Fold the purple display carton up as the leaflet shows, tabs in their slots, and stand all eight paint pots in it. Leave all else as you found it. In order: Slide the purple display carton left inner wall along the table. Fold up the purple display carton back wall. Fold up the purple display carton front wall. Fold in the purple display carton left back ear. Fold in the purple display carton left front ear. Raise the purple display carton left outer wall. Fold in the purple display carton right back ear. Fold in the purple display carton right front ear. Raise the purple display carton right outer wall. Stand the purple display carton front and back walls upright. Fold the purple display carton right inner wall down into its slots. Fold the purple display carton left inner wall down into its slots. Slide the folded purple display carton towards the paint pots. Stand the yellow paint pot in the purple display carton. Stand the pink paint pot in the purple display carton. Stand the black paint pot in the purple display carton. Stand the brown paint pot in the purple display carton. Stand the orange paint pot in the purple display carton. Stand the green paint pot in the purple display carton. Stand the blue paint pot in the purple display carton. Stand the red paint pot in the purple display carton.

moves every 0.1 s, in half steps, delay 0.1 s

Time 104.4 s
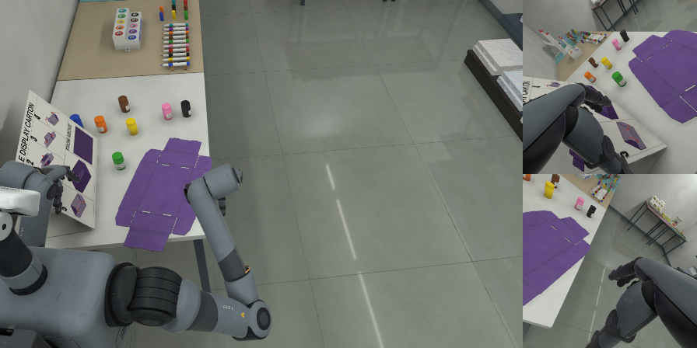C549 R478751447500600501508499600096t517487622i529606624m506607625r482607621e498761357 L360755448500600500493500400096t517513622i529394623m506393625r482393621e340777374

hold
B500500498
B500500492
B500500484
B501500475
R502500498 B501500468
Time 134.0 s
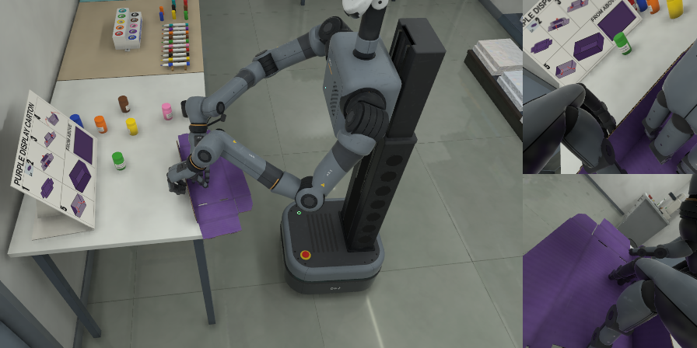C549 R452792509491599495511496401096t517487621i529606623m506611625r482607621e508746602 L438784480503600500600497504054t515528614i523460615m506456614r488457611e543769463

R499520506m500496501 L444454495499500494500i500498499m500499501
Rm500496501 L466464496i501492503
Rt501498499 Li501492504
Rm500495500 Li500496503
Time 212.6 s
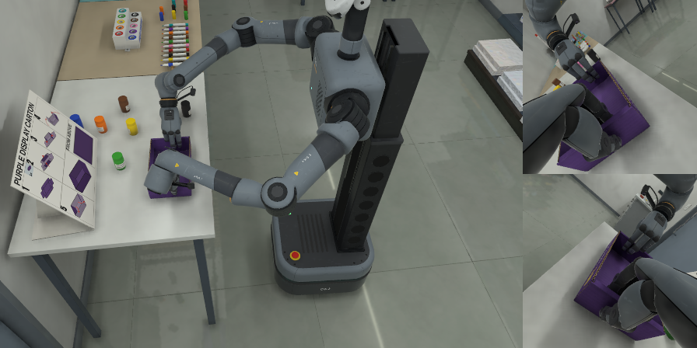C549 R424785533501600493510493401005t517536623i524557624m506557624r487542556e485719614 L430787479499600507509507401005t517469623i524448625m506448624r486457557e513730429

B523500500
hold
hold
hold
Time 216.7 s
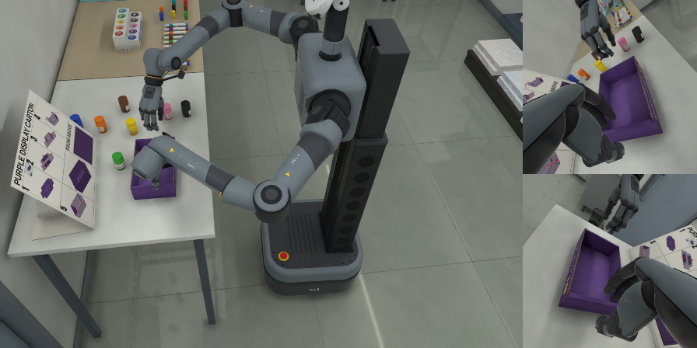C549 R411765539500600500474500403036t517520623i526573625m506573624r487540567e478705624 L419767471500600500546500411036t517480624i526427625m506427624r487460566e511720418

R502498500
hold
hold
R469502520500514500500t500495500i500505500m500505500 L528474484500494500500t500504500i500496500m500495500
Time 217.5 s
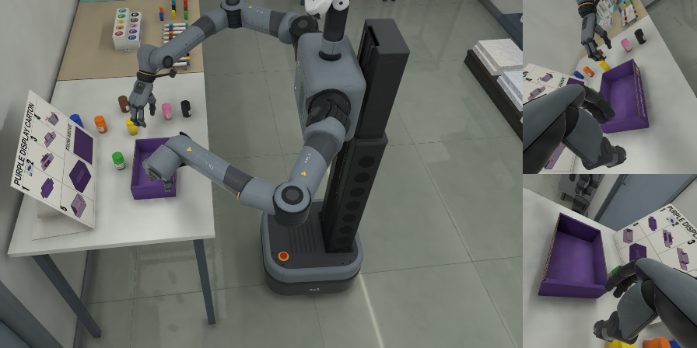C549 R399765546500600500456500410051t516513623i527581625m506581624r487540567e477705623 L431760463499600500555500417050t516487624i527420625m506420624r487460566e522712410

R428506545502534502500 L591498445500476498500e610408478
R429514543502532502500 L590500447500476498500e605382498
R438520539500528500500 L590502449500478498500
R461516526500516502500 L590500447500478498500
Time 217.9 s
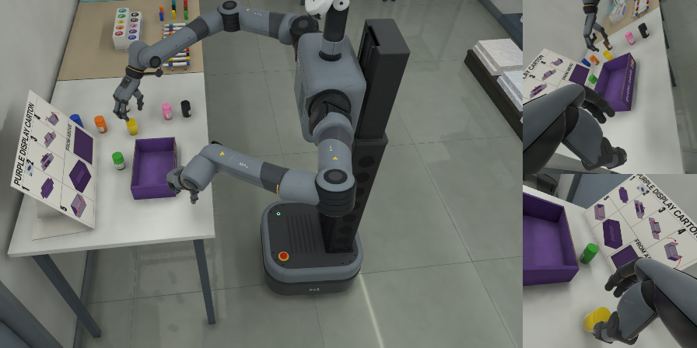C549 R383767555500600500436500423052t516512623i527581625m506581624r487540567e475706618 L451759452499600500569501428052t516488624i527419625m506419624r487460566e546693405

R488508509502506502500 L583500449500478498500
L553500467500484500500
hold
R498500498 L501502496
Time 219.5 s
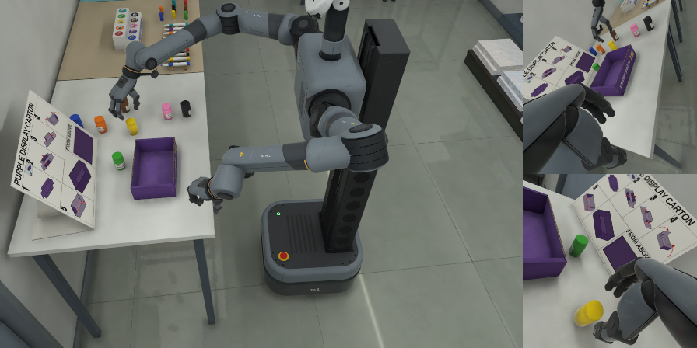C549 R380769557499600500432500427052t516513623i527581625m506581624r487540567e474707616 L465759444499600500578501438052t516488624i527419625m506419624r487460566e559667416

R501548494i500495500m500495500
R500546498t500504500i500495500m500495500
R500530500t500504500i500495500m500495500
R500512500i500495500m500495500
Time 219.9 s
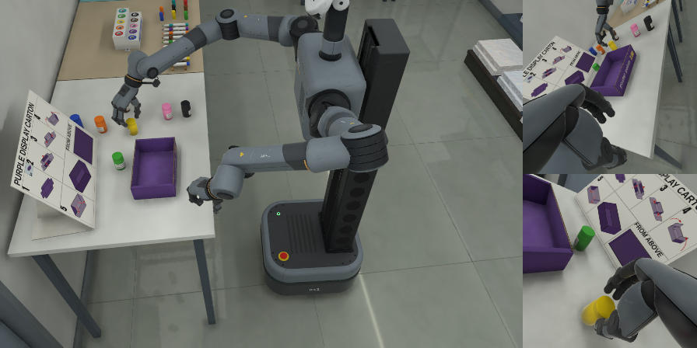C549 R380779556500600500432500427039t517519623i526574625m506574624r487540567e473711614 L465759444499600500578501438052t516488624i527419625m506419624r487460566e559667416

R500502500t500504500i500495500m500495500
R502504500t500504500i500496500m500495500
R500504500t500504500i500495500m500495500
R500504500t500501500i500499500m500499500
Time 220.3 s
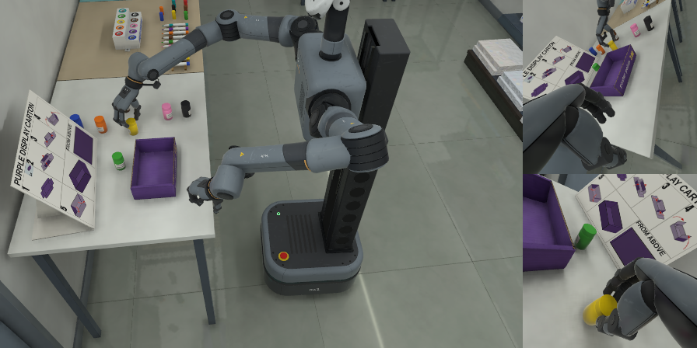C549 R380780556499600500432500427030t516522624i526569625m506568625r487540567e473713613 L465759444499600500578501438052t516488624i527419625m506419624r487460566e559667416

Rt501507499i500497499m500498499r500500499
Rt502514497i500495499m500495498r500500497
Rt502518496i499492498m500493497
Rt502516496r500500497
Rt501517496i499491498m500492498r500500497
R500492500r500500497
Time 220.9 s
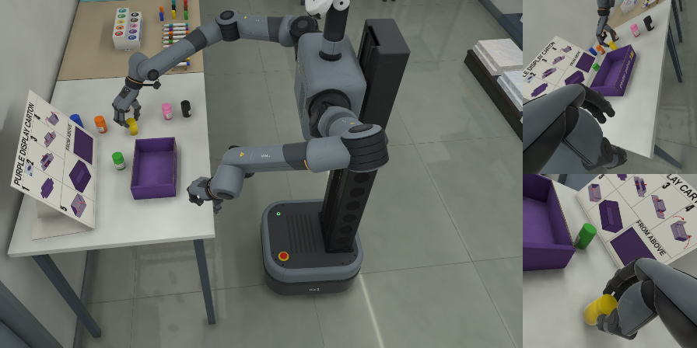C549 R380780556500600500432500427028t517524623i525569625m506568624r487540564e473713613 L465759444499600500578501438052t516488624i527419625m506419624r487460566e559667416

R500478500r500500497e499482504
R505446495r500500497e501466513
R513420487e506460520
R529414474500504500500t502517496r500501498e509454525
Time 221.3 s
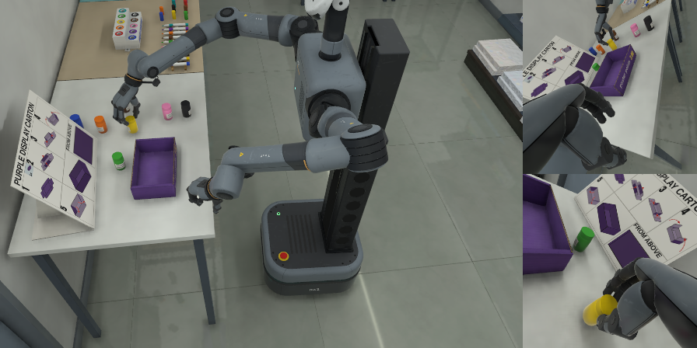C549 R381775556500600500432500427028t516524623i525568625m506568625r487540560e474709615 L465759444499600500578501438052t516488624i527419625m506419624r487460566e559667416

R541428462500508500500e513454525
R552448450500510500500
R561466442500510498500m500491497r500501499
R564480437498508498500
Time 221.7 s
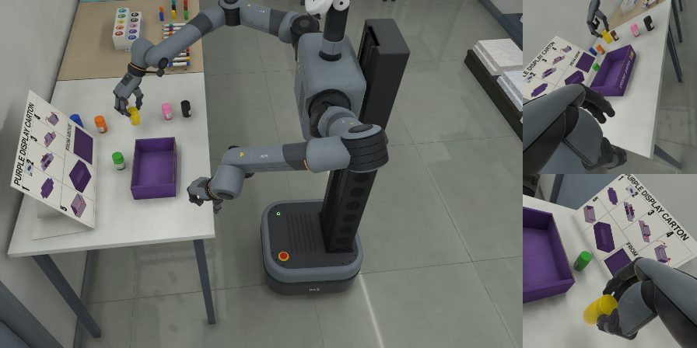C549 R389760548499600500428500430028t516524623i525568625m506568625r487541558e476700620 L465759444499600500578501438052t516488624i527419625m506419624r487460566e559667416

R566492435498508500500
R569500434500510500500
R568504436500510500500
R566514435500508500500
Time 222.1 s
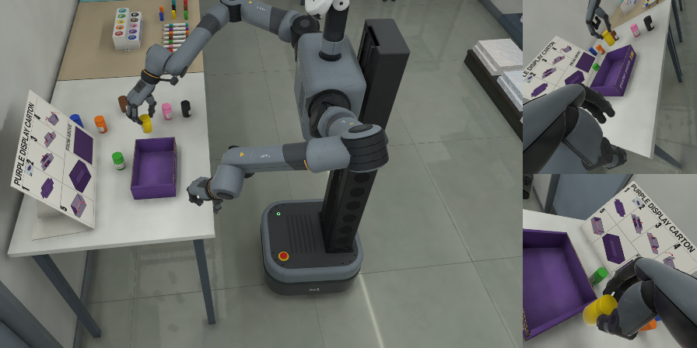C549 R403757535499600500424500435028t516524623i525568625m506568625r487542557e477698621 L465759444499600500578501438052t516488624i527419625m506419624r487460566e559667416

R561522442500508500500
R537516463
R513506489
hold
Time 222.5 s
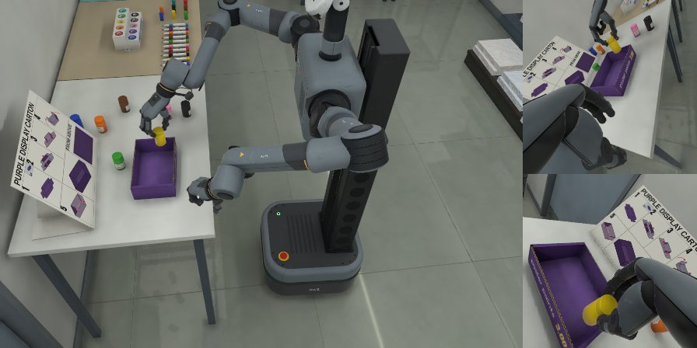C549 R415760523499600500420499440028t516524623i525568625m506568625r487542557e475700619 L465759444499600500578501438052t516488624i527419625m506419624r487460566e559667416

hold
R502522502e500504500
R502546500e497518497
R502564500e497534495
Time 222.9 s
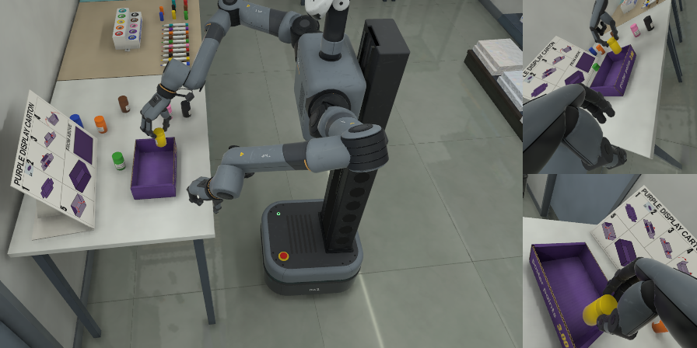C549 R415762523499600500420499440028t516524623i525568625m506568625r487542557e475701619 L465759444499600500578501438052t516488624i527419625m506419624r487460566e559668416

R500570502e499536496
R502566502
R500548500
R500528500
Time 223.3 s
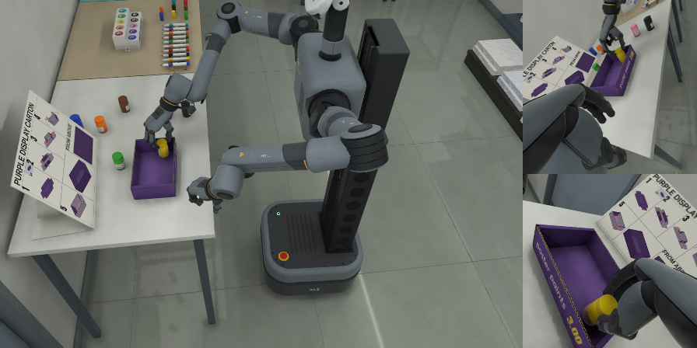C549 R416776524500600500420500440028t516524623i525568625m506568625r487542557e475708618 L465759444499600500578501438052t516488624i527419625m506419624r487460566e559667416

hold
hold
hold
Rt502513497i500494499m500494498r500501499
R500502502t501504499i500498499m500498499r500500499
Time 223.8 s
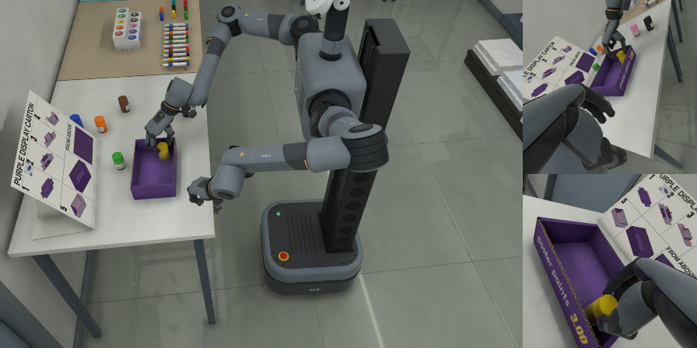C549 R416779523499600500420499440028t516523623i525568625m506568624r486543557e475710617 L465759444499600500578501438052t516488624i527419625m506419624r487460566e559667416

Rt500499500i500501500m500501500r500499500
R500496500t500499500i500501500m500501500r500499501
R500478500t500499500i500502500m500502500
R501456506t500498500i500502500m500502500
R498442536t500495500i501506500m500507500r500500501
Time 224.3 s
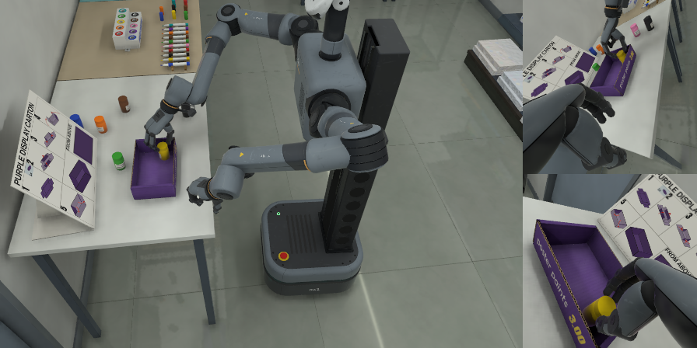C549 R415776524499600500420500440032t516521623i526570625m506570624r487542557e475709617 L465759444499600500578501438052t516488624i527419625m506419624r487460566e559667416

R494444570t500490500i501510500m500511500r500499505e529452552
R492460597t500492500i501509500r500499505
R492480607r500499506
R491494611r500500505
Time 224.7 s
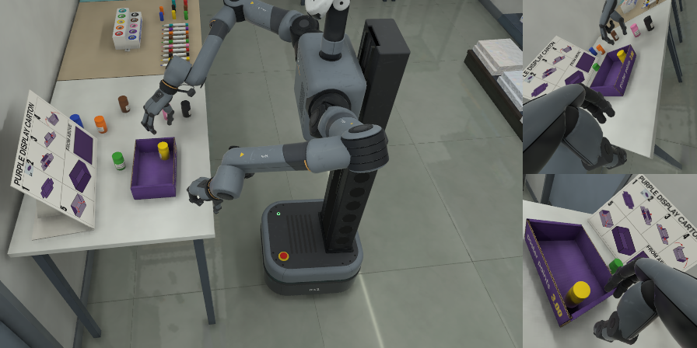C549 R414766539499600500420499440050t516513624i527580625m506580625r487541562e480700627 L465759444499600500578501438052t516488624i527419625m506419624r487460566e559667416

R489498608t501500500
R489500608500500498500r500500502
R491502609e546478539
R492512607e542482532
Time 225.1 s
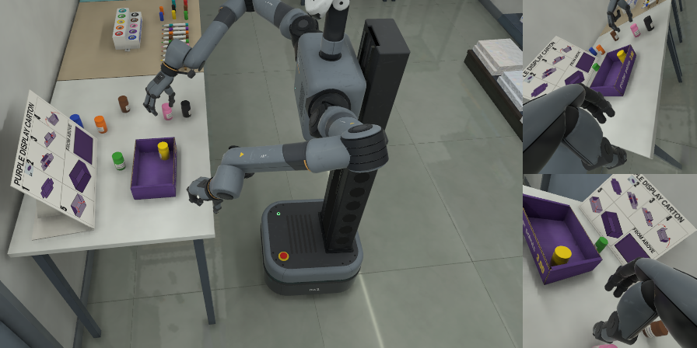C549 R412766563499600500420500439052t517512623i527581625m506581624r487540566e491697639 L465759444499600500578501438052t516488624i527419625m506419624r487460566e559667416

R492520597e533490524
R494516560
R497504522
hold
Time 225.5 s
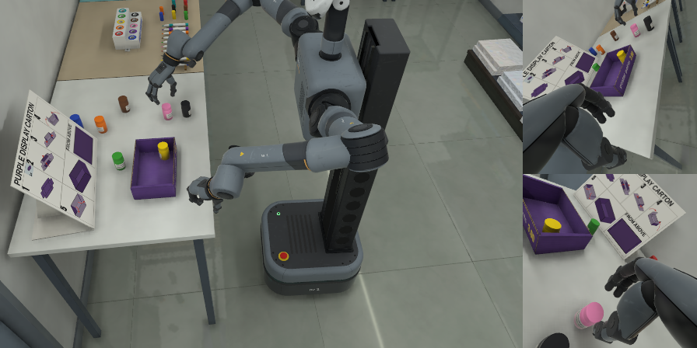C549 R410769579500600500420500439052t517512623i527581625m506581624r487540566e498694645 L465759444499600500578501438052t516488624i527419625m506419624r487460566e559667416

hold
hold
hold
hold
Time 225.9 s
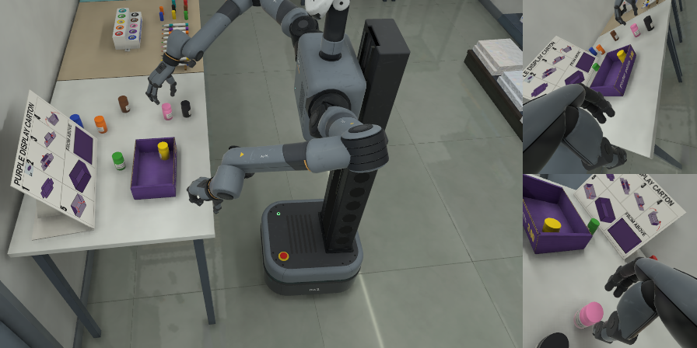C549 R410769579500600500420500440052t517512623i527581625m506581624r487540566e498694645 L465759444499600500578501438052t516488624i527419625m506419624r487460566e559667416

R498500498
hold
R500500500
hold
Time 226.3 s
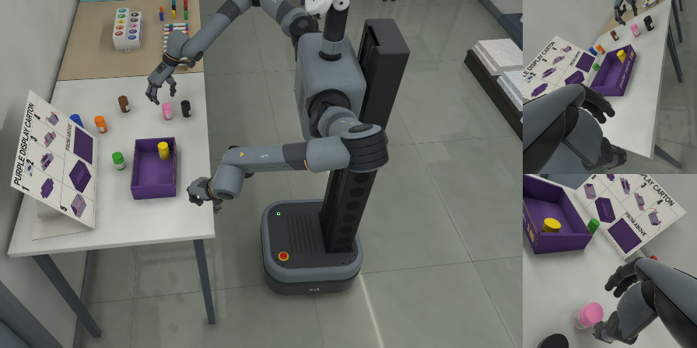C549 R410769579500600500420500440052t517512623i527581625m506581624r487540566e498694645 L465759444499600500578501438052t516488624i527419625m506419624r487460566e559667416

hold
R500518498t500505500i500495500m500495500
R499536496
R498548498t500505500i500495500m500495500
R500546500t500504500i500495500m500495500
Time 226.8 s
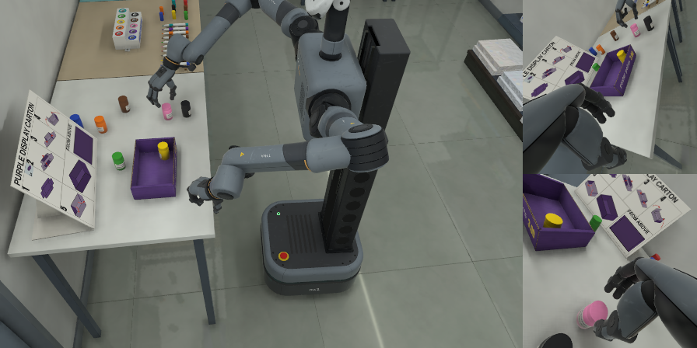C549 R410774578500600500420500440044t517516624i526577625m506577624r487540566e497696644 L465759444499600500578501438052t516488624i527419625m506419624r487460566e559667416

R502530500t500504500i500495500m500495500
R502514500t500504500i500495500m500495500
R500504500t500504500i500495500m500495500
R500504500t500504500i500495500m500495500
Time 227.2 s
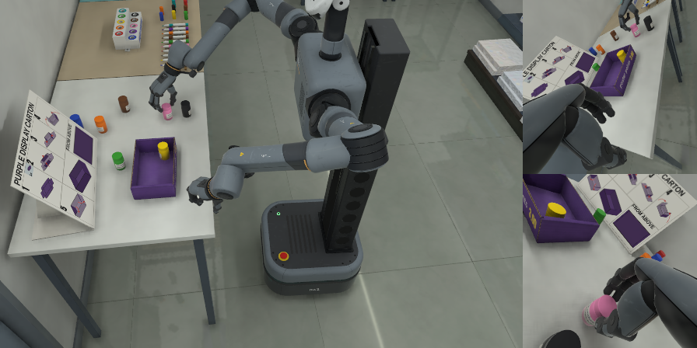C549 R410780579500600500420500440034t517520624i526571625m506571624r487540566e496699644 L465759444499600500578501438052t516488624i527419625m506419624r487460566e559667416

R500504500t500504500i500495500m500495500
R500504500t500499500i500501500m500495500
Rt500504499i500498499m500499499
Rt501511498i500495499m500497499r500500498
Rt501517496i499492498m500495497r500500497
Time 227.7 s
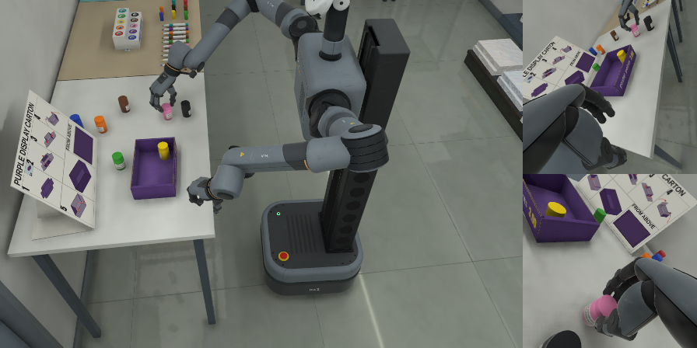C549 R410780578500600500420500440031t517520624i526569625m506566625r487540566e496700644 L465759444499600500578501438052t516488624i527419625m506419624r487460566e559667416

Rt501513498i500494499m500496499
R500500500t501515497i499493498m500494498r500500497
R500492500r500500497
R500476500t501516496i499492498
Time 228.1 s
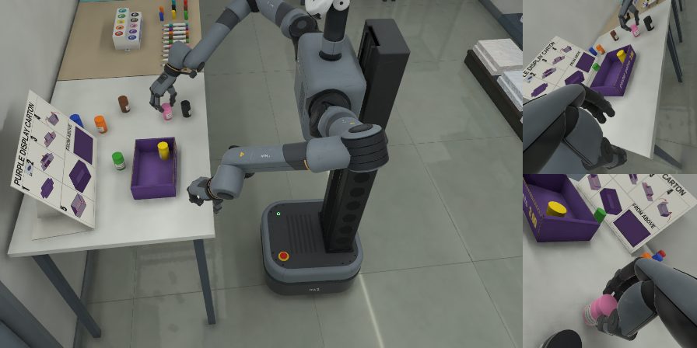C549 R410780579500600500420500440028t517523623i525568625m506567624r487540563e496700644 L465759444499600500578501438052t516488624i527419625m506419624r487460566e559667416

R500442500r500500497
R501412496t502516496m500493497
R508400483500498500500r500501497e514456503
R517408469500494500500i499491498
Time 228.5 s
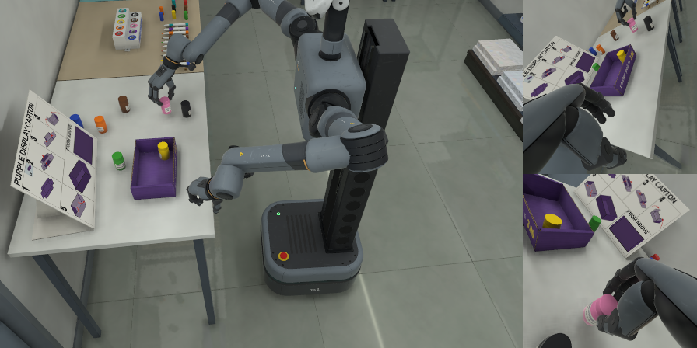C549 R410769578500600500420500440028t516523623i525568624m506567624r487540560e498695645 L465759444499600500578501438052t516488624i527419625m506419624r487460566e559667416

R531434446
R540458425500494498500m500493498r500501499
R543478413500494498500
R541490409500494500500
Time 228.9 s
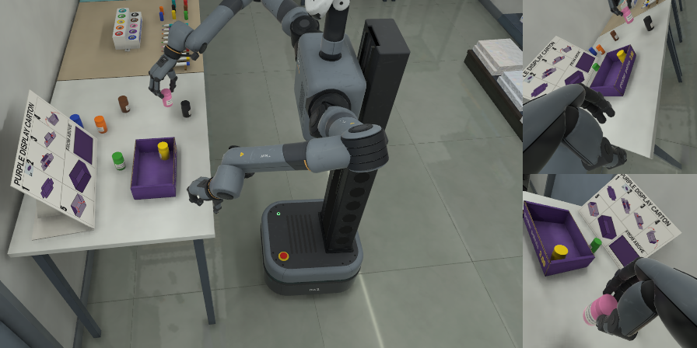C549 R416754568500600500423500437028t517523623i525568625m506567624r487542558e499689644 L465759444499600500578501438052t516488624i527419625m506419624r487460566e559667416

R534498405500494500500e463506473
R525500401498494500500e453508463
R511500398498494500500e446508451
R498500401500494500500e442510439
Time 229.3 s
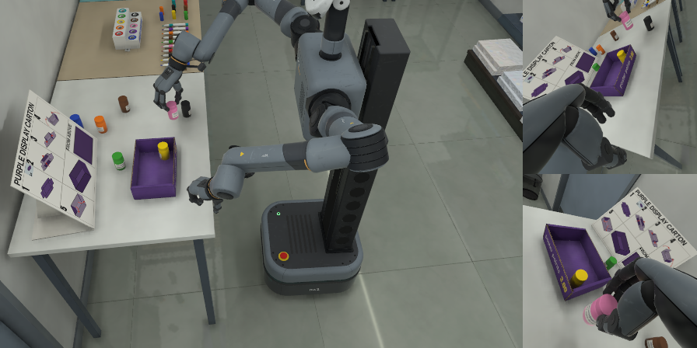C549 R424753547500600500425500433028t517523623i525568625m506567624r487542557e491691638 L465759444499600500578501438052t516488624i527419625m506419624r487460566e559667416

R484500402500494500500e442510431
R475500402
R471504405500496502500
R470514409500494502500
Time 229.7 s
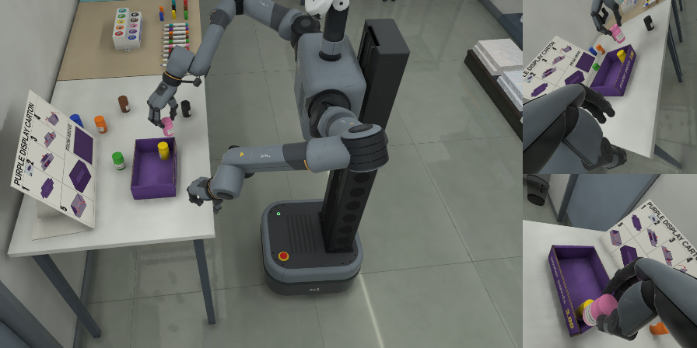C549 R421754526501600500428501431028t517523623i525568625m506567624r487542557e479693623 L465759444499600500578501438052t516488624i527419625m506419624r487460566e559667416

R478546435500494502500
R487576466498494502500
R494590488e489544483
R498586500500498502500
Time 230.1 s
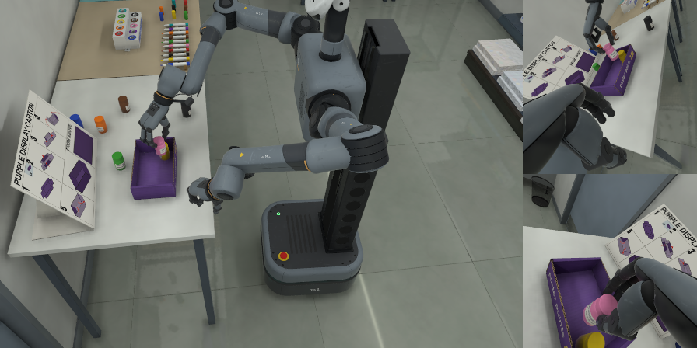C549 R417763511500600500431501427028t517523623i525568625m506567624r487542557e472700610 L465759443499600500578501438052t516488624i527419625m506419624r487460566e559667416

R501574504
R502558502
R500532502
R500512502
